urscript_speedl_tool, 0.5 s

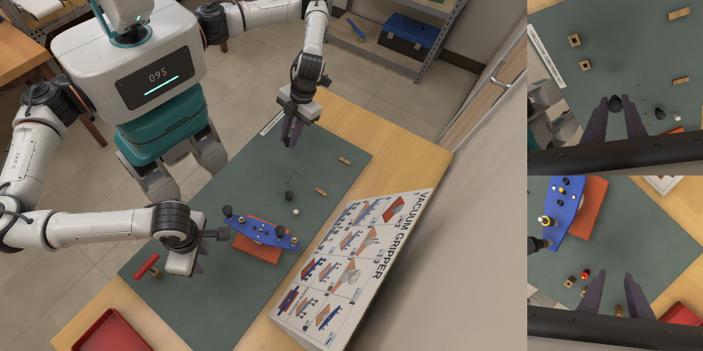R -169 749 202, 0 100 0, -14 0 -99, 36. L 68 755 584, -16 98 -14, 68 1 -73, 26. Base. Camera 863, -1 86 52, 100 2 0

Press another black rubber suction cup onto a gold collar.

speedl(in_tool([-0.013, 0.039, 0.025, 0.00, 0.00, 0.00]), a=5) # right
rq_move(184) # right
speedl(in_tool([-0.120, 0.115, -0.013, -0.14, 0.00, -0.69]), a=5) # left
rq_move(223) # left
set_base([0.000, 0.000, 0.000])
